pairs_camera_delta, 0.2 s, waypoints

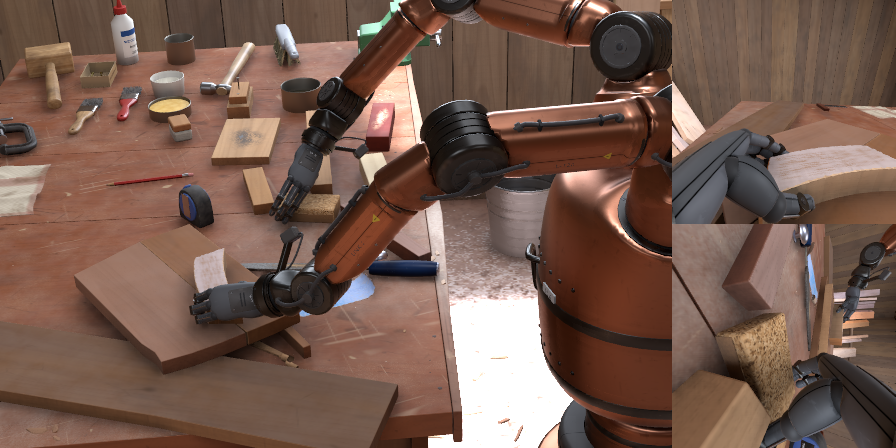R -88 -36 2089, -48 69 54, -18 53 -83, 80, tips 13 -7 104, 18 84 106, 3 86 105, -10 86 102. L -180 119 1714, -31 18 93, 93 -12 34, 44, tips 13 -9 105, 18 -66 105, 3 -65 105, -10 -64 102. Camera 985, -6 -88 -48

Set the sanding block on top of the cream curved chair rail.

R: position x=+0 y=+0 z=+0 rotation rx=+0.0 ry=+0.1 rz=+0.0 grip=-3 thumb thumb_x=+0 thumb_y=+3 thumb_z=+0 index index_x=+0 index_y=+0 index_z=-1 middle middle_x=+0 middle_y=-3 middle_z=+0 ring ring_x=+0 ring_y=-3 ring_z=+0 | L: position x=+1 y=+1 z=+1 rotation rx=-0.2 ry=-0.3 rz=-0.6 grip=-14 thumb thumb_x=+3 thumb_y=-38 thumb_z=-11 index index_x=-1 index_y=+22 index_z=-5 middle middle_x=+0 middle_y=+14 middle_z=-3 ring ring_x=+0 ring_y=+5 ring_z=-1
